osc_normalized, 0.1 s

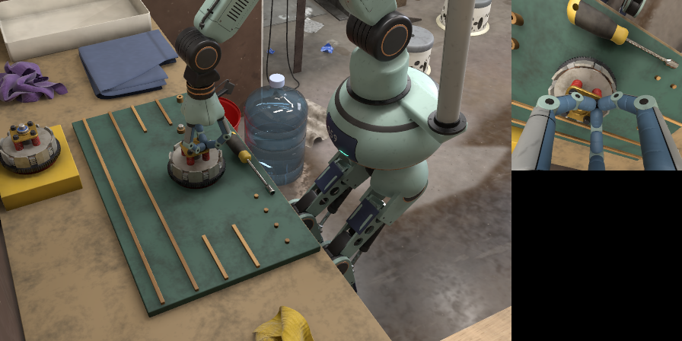R 442 34 104, 0 0 -100, 8 100 0, 5, tips 0 -10 132, 9 5 133, -10 5 132. Base. Camera 785 989 940, -33 -67 -67, -90 44 0

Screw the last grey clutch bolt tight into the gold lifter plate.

[-0.001, 0.000, 0.006, -0.001, -0.001, -0.332, 1.00, 0.000, 0.000, 0.000, 0.000, 0.000, 0.000, 0.006, -0.001, 0.000, 0.000, 0.000, 0.000]
